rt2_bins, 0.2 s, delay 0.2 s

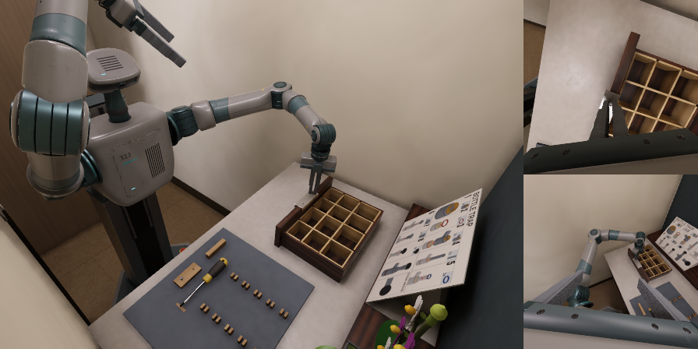R 276 90 677, 18 67 -72, 84 -48 -24, 128. L 609 411 134, 0 0 -100, 92 39 0, 8. Base. Camera 914 -410 849, -45 66 -60, 81 58 3

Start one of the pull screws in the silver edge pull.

0 128 128 128 128 128 128 0 127 128 127 128 128 128 255 128 128 128
